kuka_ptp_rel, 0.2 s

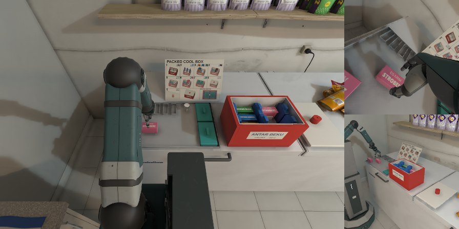R joints 89 44 108 1 1, 83 -539 95, 1 17 -99, -1 -99 -17, 40, tips 15 9 125, 15 85 126, 6 43 74. Torso joints 755. Base. Head -90 48. Camera -60 94 865, 0 -67 -74, -100 0 0

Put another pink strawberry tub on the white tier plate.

PTP_REL {A1 0.00, A2 1.41, A3 -0.48, A4 -0.91, A5 0.00}
GRIP(40.2)
